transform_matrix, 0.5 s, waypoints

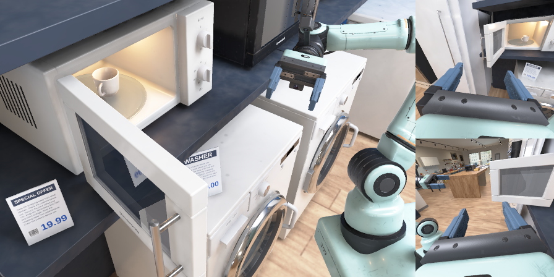R 220 -206 1286, 51 86 -11, 86 -50 6, 77. L 185 226 1295, 89 -43 -13, -45 -85 -27, 94. Camera 480 364 1692, -12 -75 -65, -99 15 1
right matrix: 0.002 0.863 0.506 0.220 0.131 -0.502 0.855 -0.206 0.991 0.064 -0.114 1.286; gripper: 0.077
left matrix: -0.009 -0.448 0.894 0.185 -0.300 -0.852 -0.430 0.226 0.954 -0.272 -0.126 1.295; gripper: 0.094

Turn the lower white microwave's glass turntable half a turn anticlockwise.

right matrix: 0.144 0.613 0.777 0.319 0.103 -0.790 0.605 -0.221 0.984 -0.008 -0.177 1.266; gripper: 0.040
left matrix: -0.010 -0.451 0.893 0.186 -0.299 -0.850 -0.433 0.226 0.954 -0.271 -0.126 1.296
